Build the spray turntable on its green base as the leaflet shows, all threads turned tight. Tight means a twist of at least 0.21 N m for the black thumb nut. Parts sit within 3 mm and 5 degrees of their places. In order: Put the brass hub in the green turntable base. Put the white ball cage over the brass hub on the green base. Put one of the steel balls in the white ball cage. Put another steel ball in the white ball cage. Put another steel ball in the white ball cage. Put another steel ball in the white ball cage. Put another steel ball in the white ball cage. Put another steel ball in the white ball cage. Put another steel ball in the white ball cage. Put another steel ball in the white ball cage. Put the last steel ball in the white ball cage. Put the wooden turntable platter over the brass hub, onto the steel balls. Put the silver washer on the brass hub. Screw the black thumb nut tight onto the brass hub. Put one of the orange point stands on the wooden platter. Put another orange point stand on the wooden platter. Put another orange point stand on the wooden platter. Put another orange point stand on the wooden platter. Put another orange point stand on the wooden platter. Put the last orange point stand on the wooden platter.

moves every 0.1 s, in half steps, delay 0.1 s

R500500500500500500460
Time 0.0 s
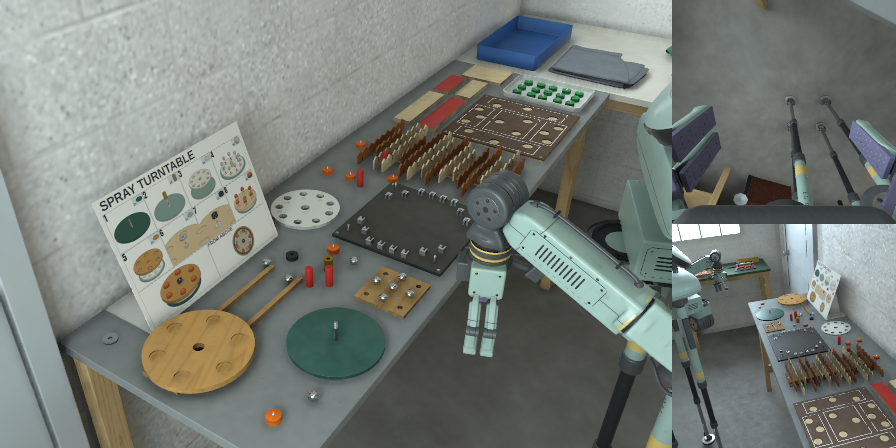C534 R558694467500600500519500598120e625673422

R492502513500502500460e497484506
R477508535500506500460e480474511
R462514557500512500460e452476514
R451518576500516500460e427480516
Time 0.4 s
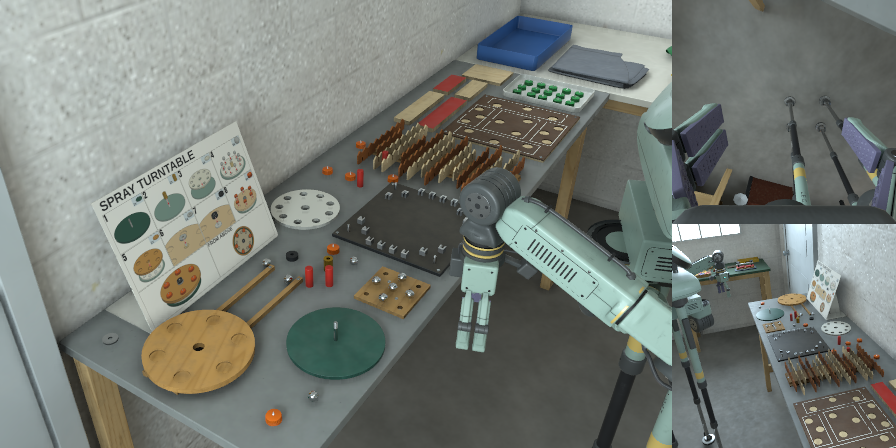C534 R552696476500600500525500597096e620669424

R446520584500516500460e405492518
R444520587500516500460
R444520585502518500460
R444520585502518502464
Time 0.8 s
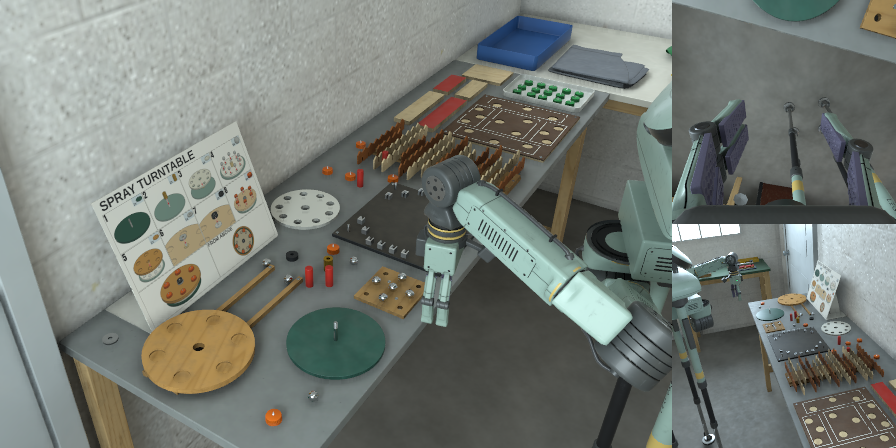C534 R540701495501600499538500593060e599666429

R444520585502518502500
R444520587502518502500e416488551
R444520587500516502500e420488556
R444520587500516502500e419494560
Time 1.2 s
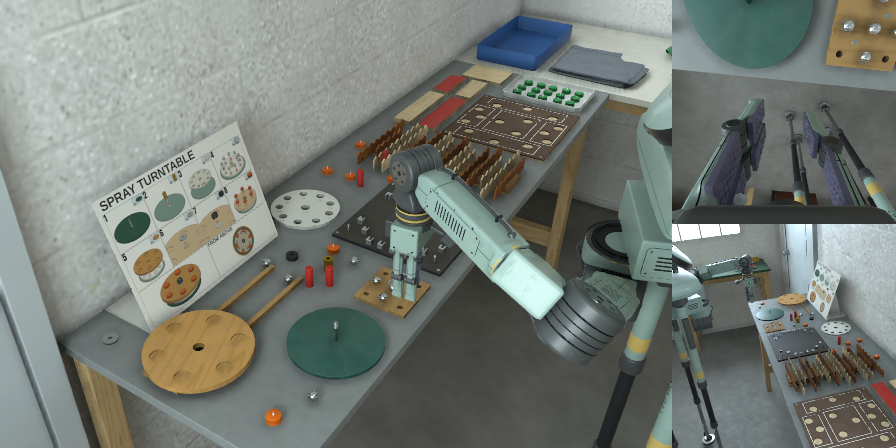C534 R529704511500600499548501588037e581664440

R444520589502518500500e421502564
R444520587502518500500e417524564
R444520585502518502500e414538567
R444520585502516502500
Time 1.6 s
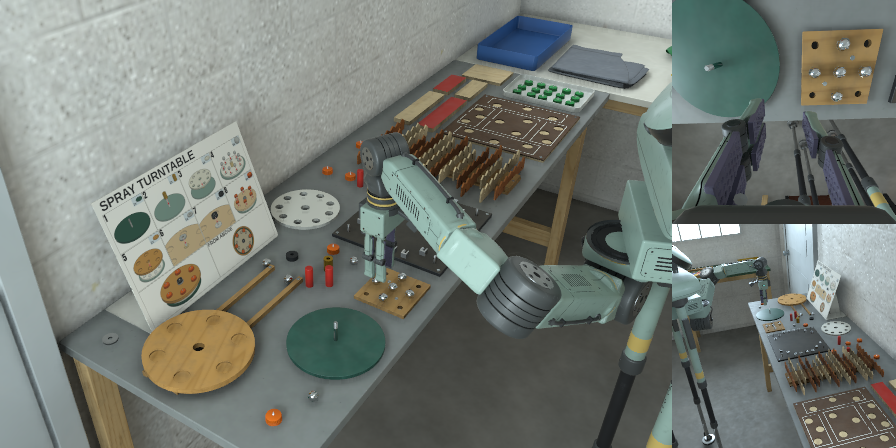C534 R517709530501600500559500581037e562668455

R444522585502516502500
R444520587500518502500
R442522587500518502500
R442522585502516502500e458514587
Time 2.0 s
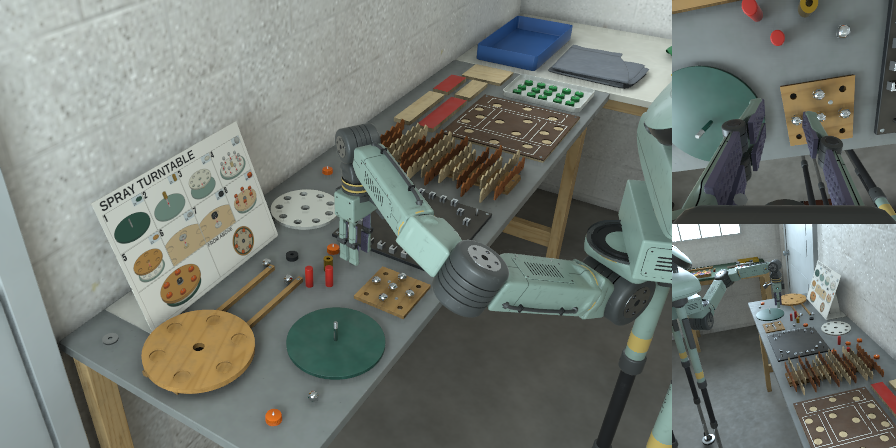C534 R504714551501600499570500571038e549672473

R442522585502516502500e464514590
R447522582502516502500e468518591
R455526569502514500500e476520577
R470528544500510502500
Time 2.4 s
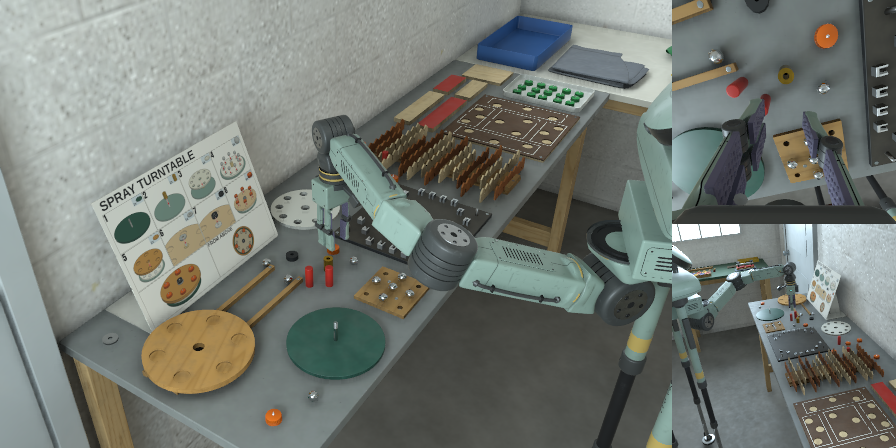C534 R494718567501600500577499564037e542675493

R483518520
R493508505
R498502500502500500500
hold
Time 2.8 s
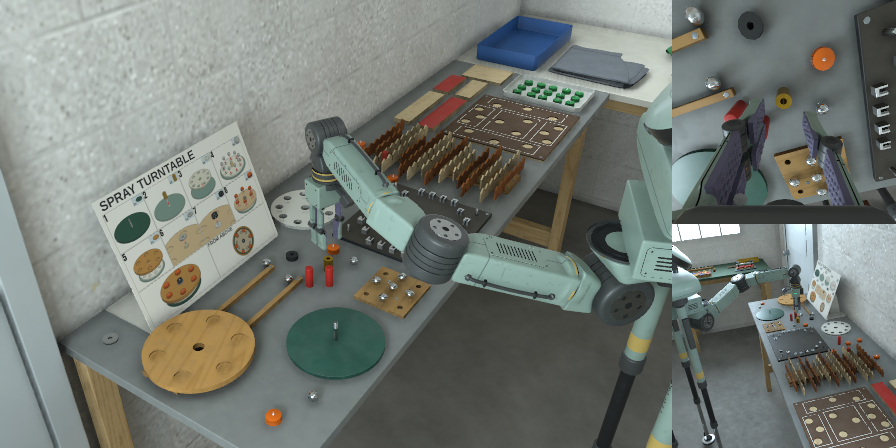C534 R492721569500600500578500562038e541677496

hold
R498516500
R498538502
R498560502
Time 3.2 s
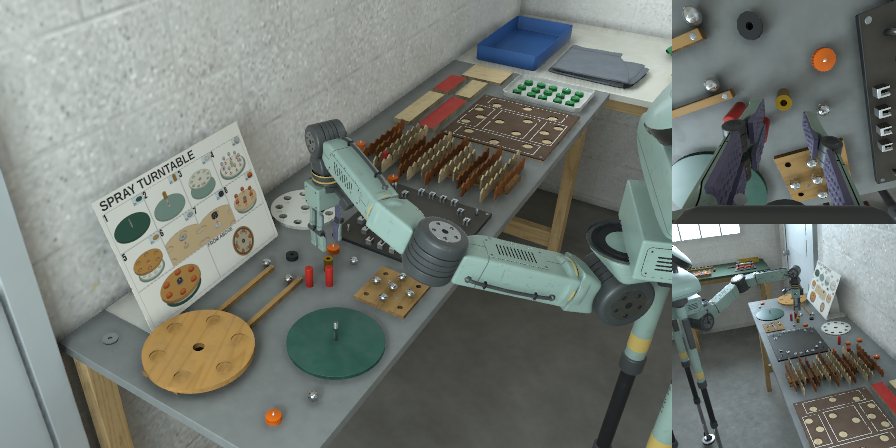C534 R492724569500600500578500562037e541679495

R500570502e493530489
R500564500e495524489
R500548498
R500526500
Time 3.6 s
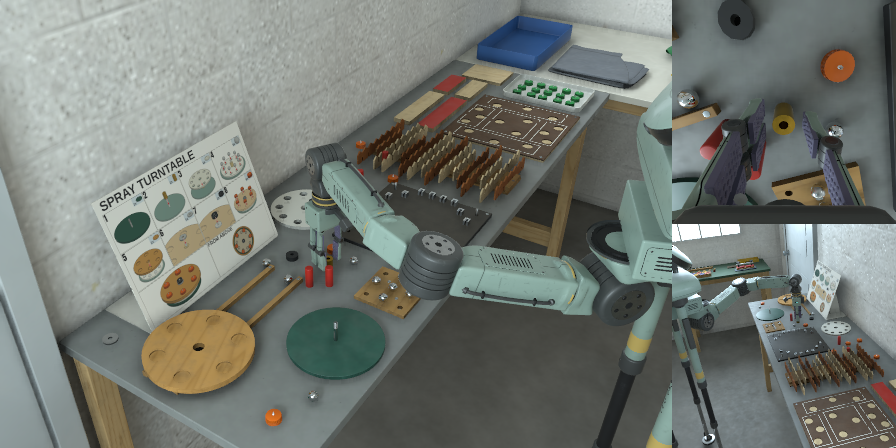C534 R492738570500600500578500562038e539685493

R500510500
hold
hold
R500500500500500500462
hold
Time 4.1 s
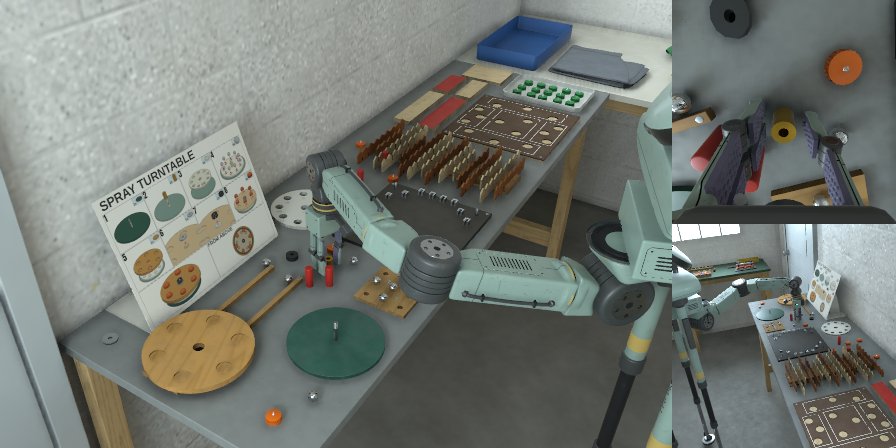C534 R492739570500600500578500562037e539686493

hold
hold
hold
hold
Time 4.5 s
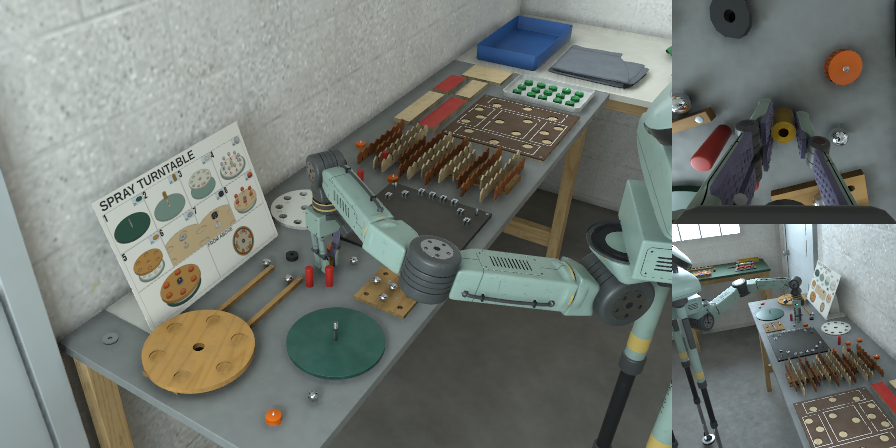C534 R492739570500600500578500562020e539686493

hold
hold
R500474500
R498448498
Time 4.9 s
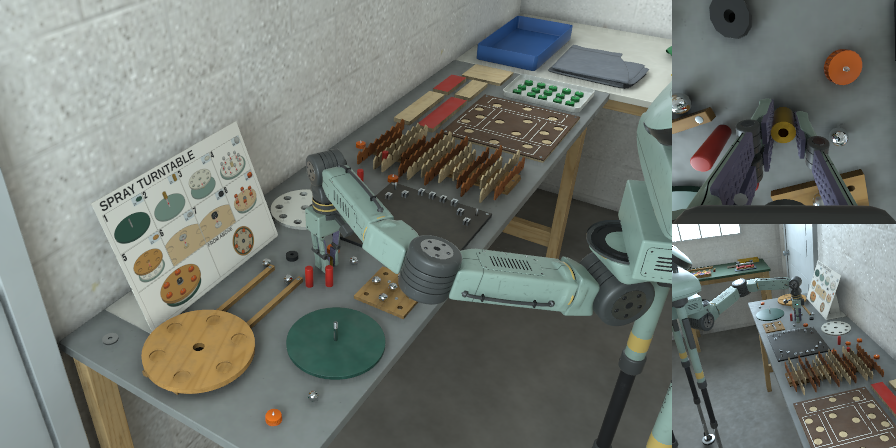C534 R492739570500600500578500562020e539685493

R499424492e510462503
R503414480e512454498
R507430448e517464464
R507456418e521478432
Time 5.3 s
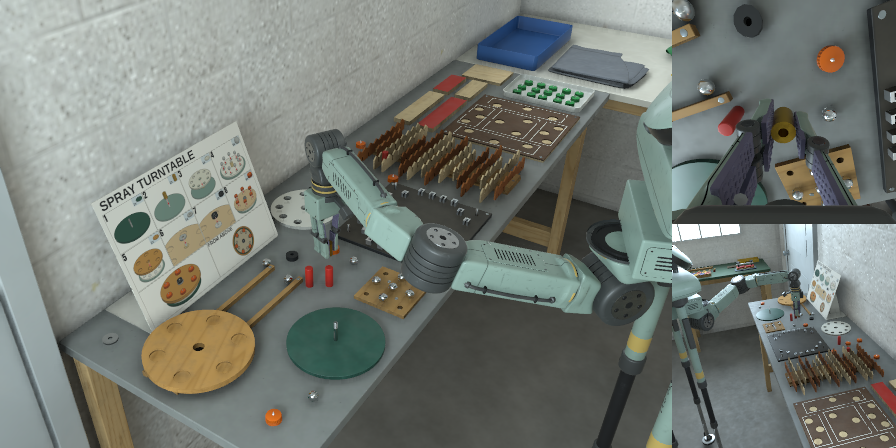C534 R492722566500600500578500562020e542677490

R507474402e525488419
R509480400e529492419
R512484399e533494420
R509484402e534496428
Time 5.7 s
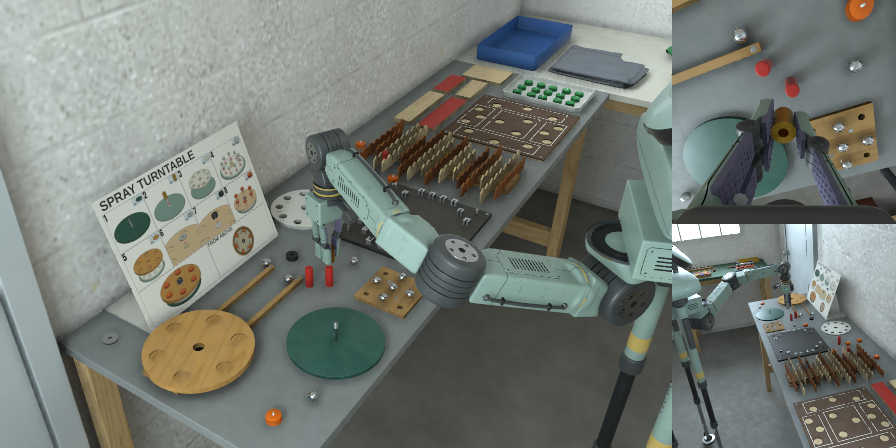C534 R494717545499600501578500562020e548675472

R509484400e536496430
R509484400e539498433
R509484400e541498437
R508488406e540502443
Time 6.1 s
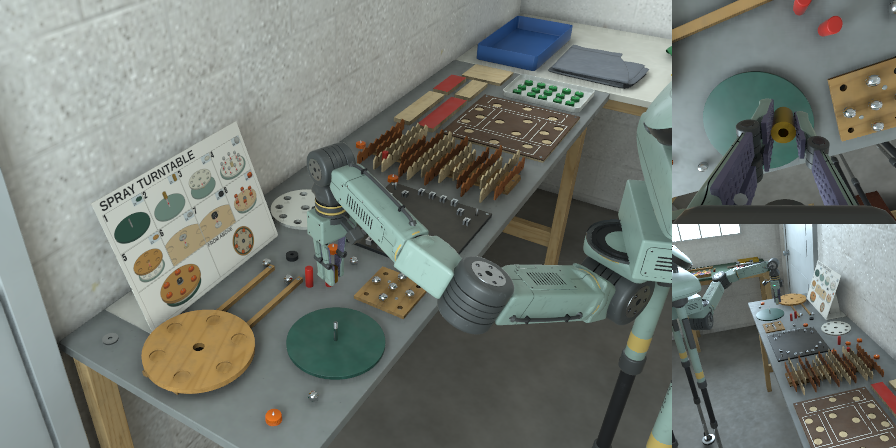C534 R496713524500600500578500562020e557674457

R508496426e532502456
R504502452
R501508476
R501510494
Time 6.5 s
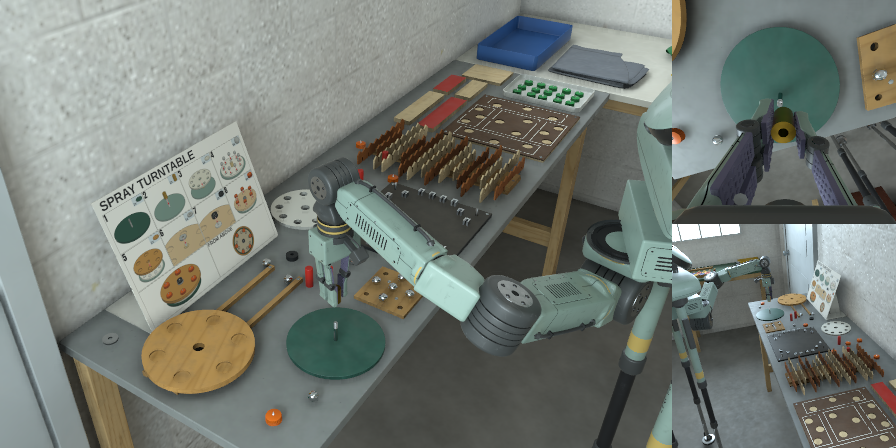C534 R497713509500600500578500562020e562675450

hold
R500502500
hold
hold
R498524500
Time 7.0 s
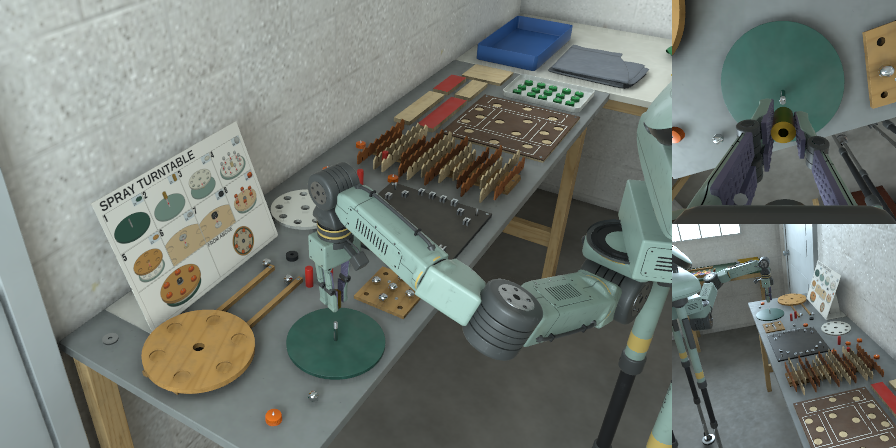C534 R497714509500600500578500562020e562676450

R498546500
R498548498
R500534500e503512492
R500522500
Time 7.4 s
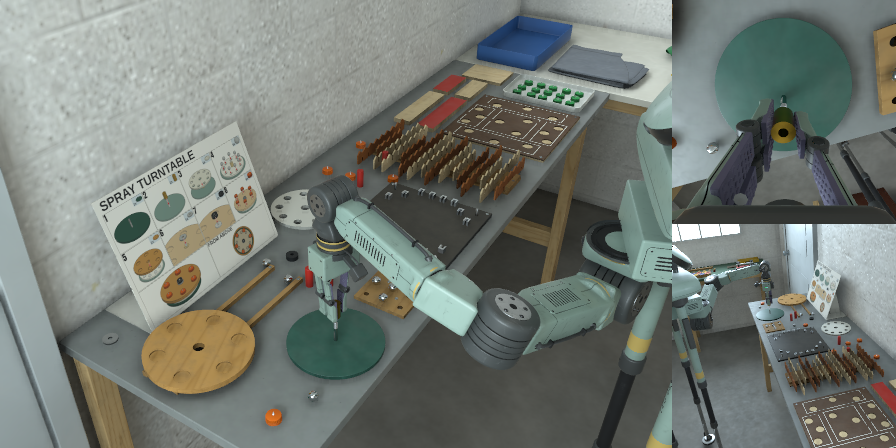C534 R497722509500600500578500562020e561680448

R500514500
R500516500
R500522500
R500534500
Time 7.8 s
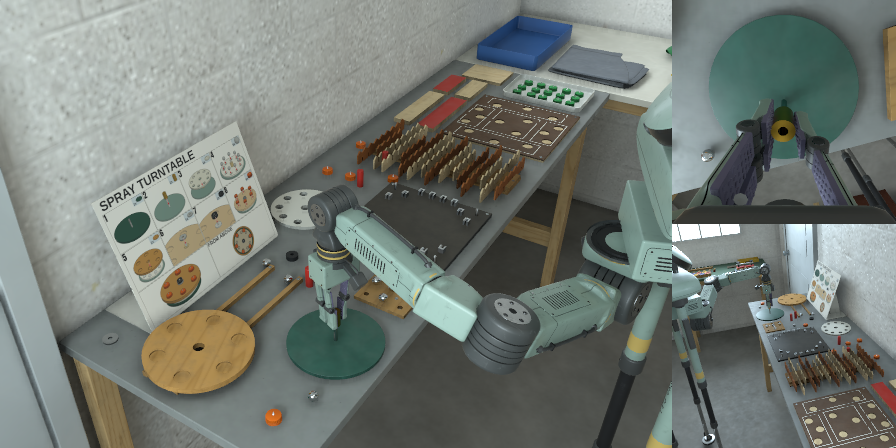C534 R497727509500600500578500562020e561682448

R500546500
R500544500
R500534500e501514494
R500518500e503502496
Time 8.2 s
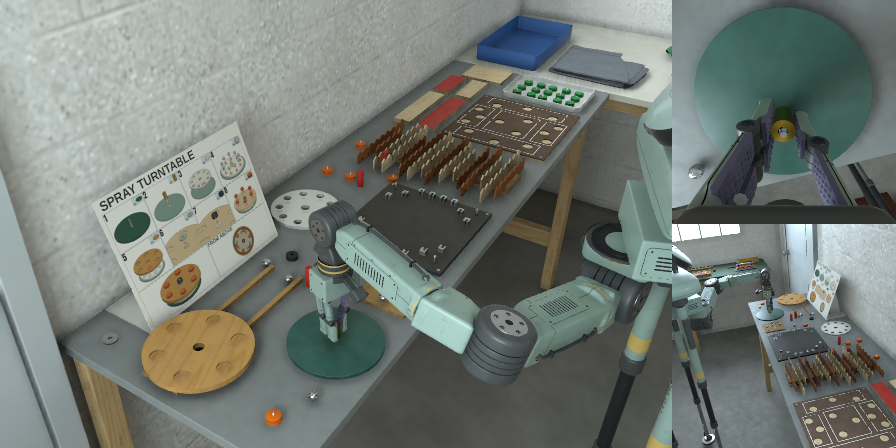C534 R497735509500600500578500562020e561687446

hold
hold
R500506500500500500518
hold
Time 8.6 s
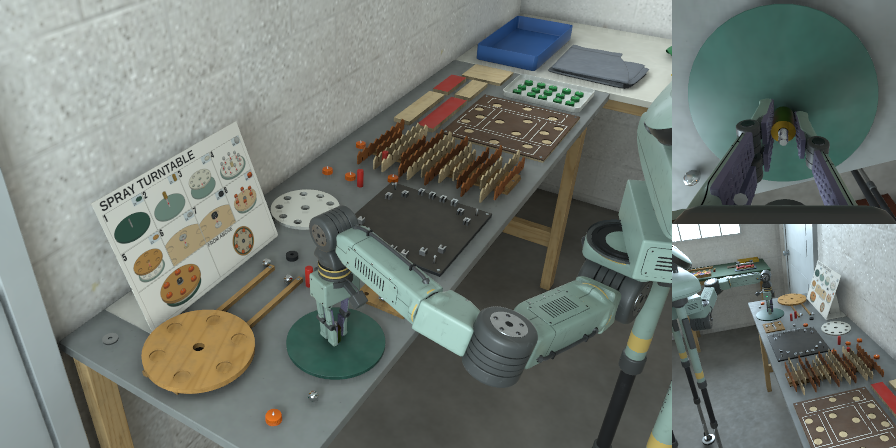C534 R497736509500600500578500562020e561686446

hold
hold
R500498500
hold
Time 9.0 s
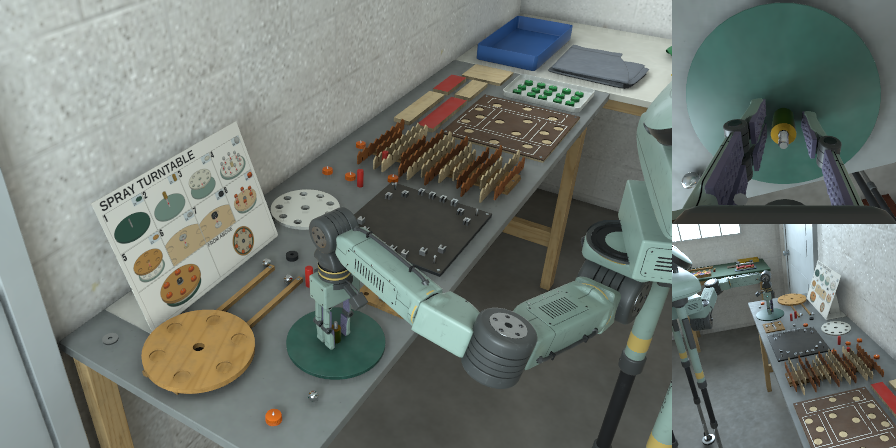C534 R497737509500600500578500562038e561687446

hold
hold
R500472500
R501444504500504500500
R506434529500524500500
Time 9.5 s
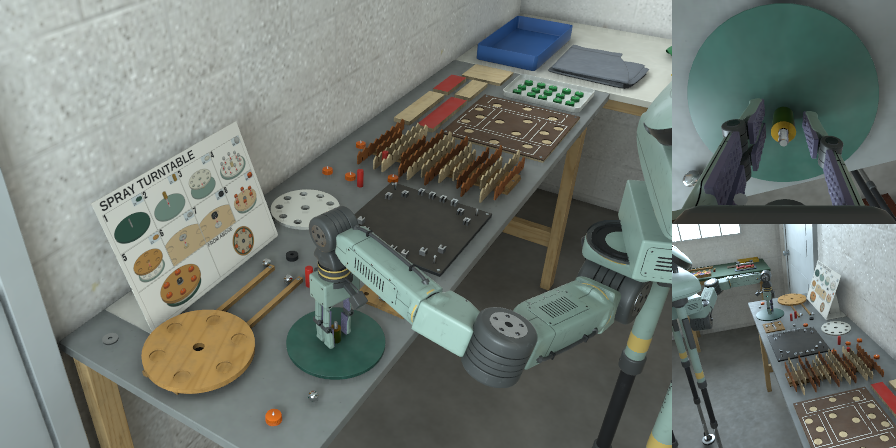C534 R497733509500600500579500562038e561684447

R512444558500548500481e479474536
R516466579500564500500e472482543
R517484585500570500500e466498546
R518496589500576500500e463506550
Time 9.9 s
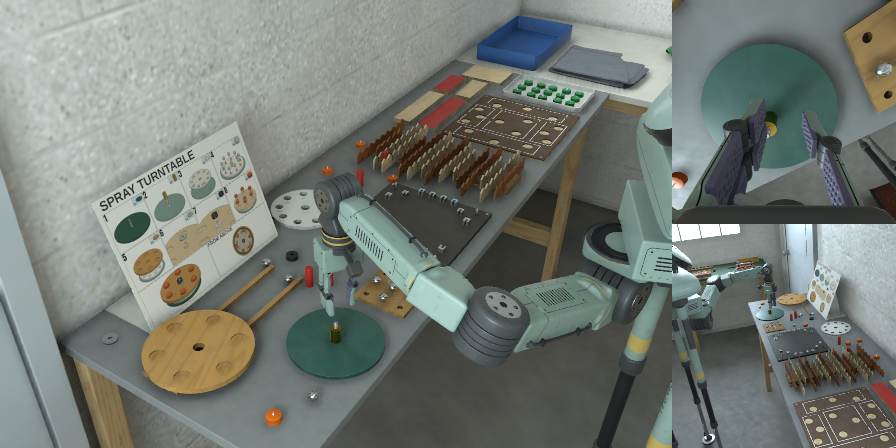C534 R500722525500600500598500522026e555681456

R518500589500576500500e465506552
R518498589500574500500e464508558
R518496589500574500500e466508560
R519498587502572500500e470508559
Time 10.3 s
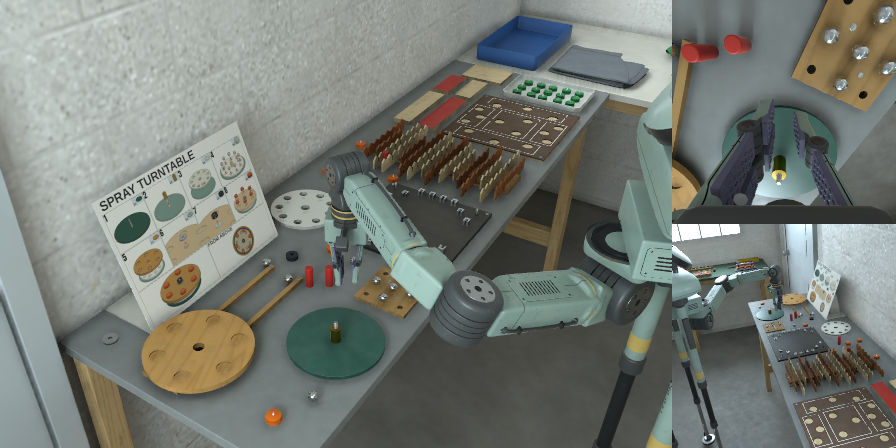C534 R504722544500600499594500466019e548682468

R519500587502574500500e474502561
R517500587500574500500e481480564
R517498585500572500500e485476565
R515496569502558500500
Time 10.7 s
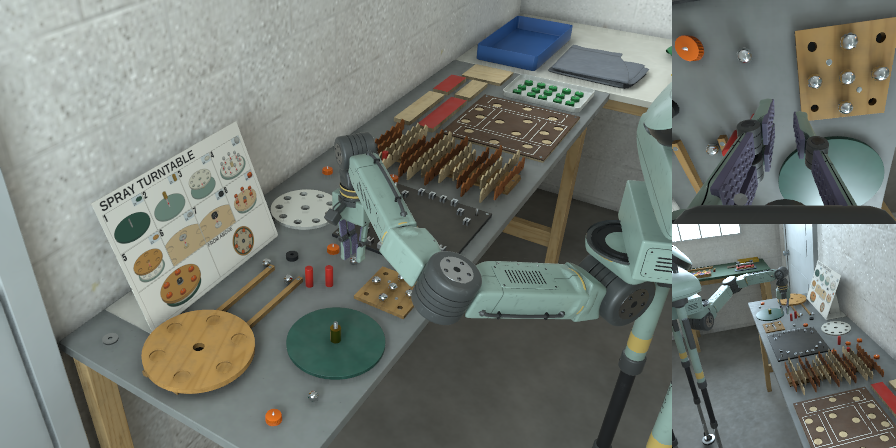C534 R508722561500600499567500426019e543680482

R510498548502540500500
R505500525500520500500
R501500506500506500500
hold
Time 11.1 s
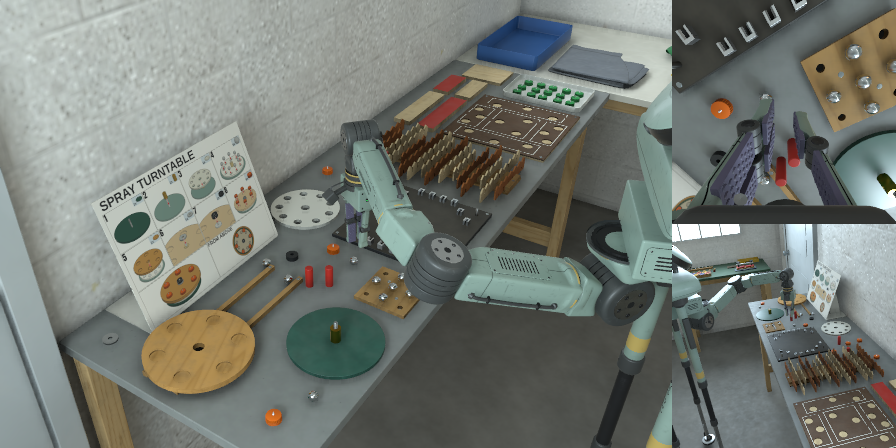C534 R510722570500600499547499412019e541681488

R500500498
B501500500
B509499500
B524497500
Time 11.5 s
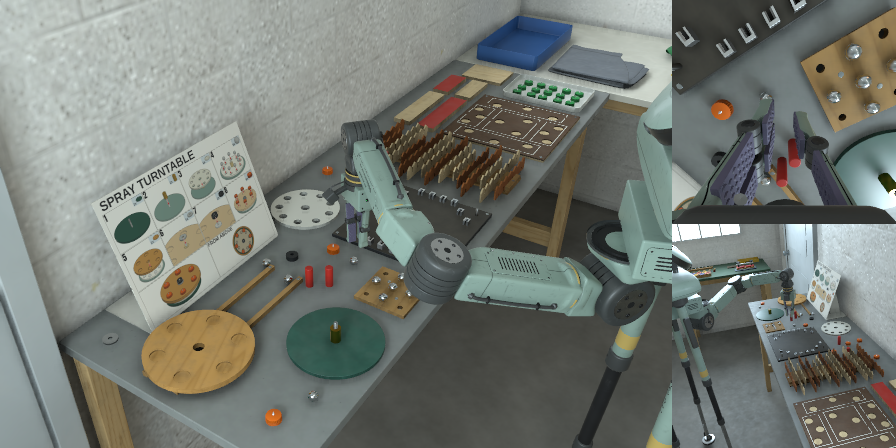C534 R509721569500600500547500412019e540681488

B539496500
B549495500
B551494500
B545495500
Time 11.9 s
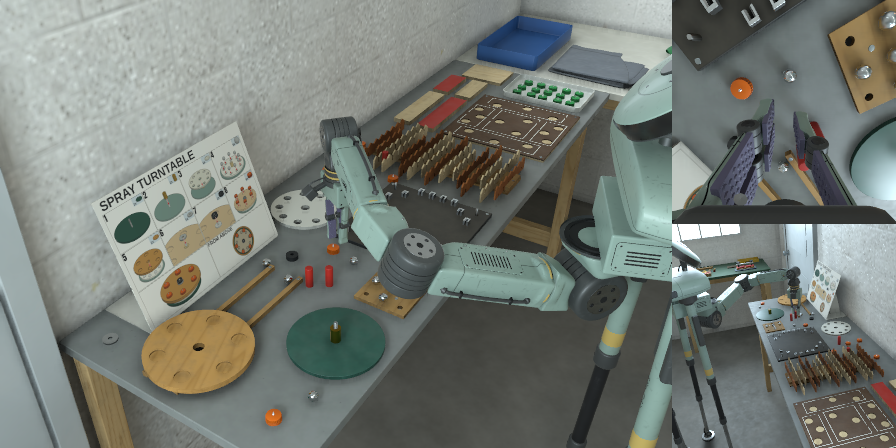C534 R493722574500600500547500412019e522681493

B532496499
B514498499
hold
hold
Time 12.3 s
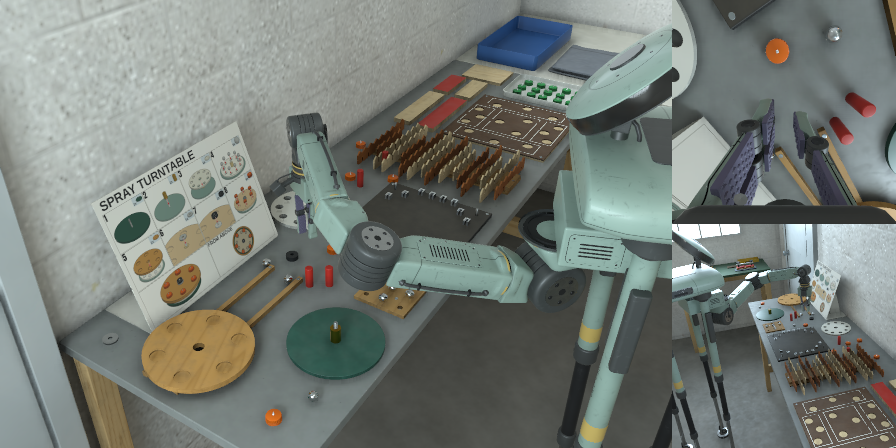C534 R481722579501600500547500412019e513681497

hold
hold
hold
hold
